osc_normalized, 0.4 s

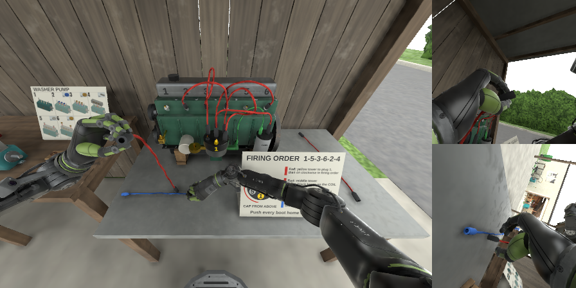R 476 108 73, 50 70 -50, -85 49 -16, 35, tips 15 22 124, 24 71 126, 7 72 125, -10 40 66, -22 39 59. L 342 198 488, -13 -99 5, -50 3 -86, 14, tips 14 -31 124, 23 -59 125, 7 -61 125, -10 -43 56, -22 -42 51. Base. Head 0 41. Camera 106 3 678, 75 0 -66, 0 -100 0

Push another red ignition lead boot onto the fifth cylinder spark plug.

[-0.037, 0.316, -0.131, 0.073, -0.123, -0.204, 0.29, 0.000, 0.000, 0.000, 0.000, 0.000, 0.000, 0.000, 0.000, 0.000, 0.000, 0.000, 0.000, 0.000, 0.000, 0.000, -0.001, 0.000, 0.000, 0.000, 0.000, 0.000, 1.00, 0.000, 0.000, 0.000, 0.000, 0.000, 0.000, 0.000, 0.000, 0.000, 0.000, 0.000, 0.000, 0.000, 0.000, 0.000, 0.000, 0.000, 0.000, 0.000, 0.000]
